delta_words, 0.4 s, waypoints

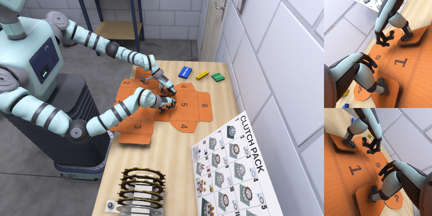R 21 726 590, 16 99 6, 91 -17 38, 21, tips 14 16 91, 14 64 91, 5 36 63. L 27 724 691, 15 98 -9, -85 17 51, 22, tips 13 -15 90, 14 -63 91, 5 -36 62. Base. Camera 745, -1 77 64, 100 1 0

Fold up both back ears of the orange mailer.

R down 6 away 2 tipaway 0 open 1t501500500i500500500m500500500 L left 1 down 6 near 2 tipaway 0 open 1t500501500i500500500m500500500 B500500500
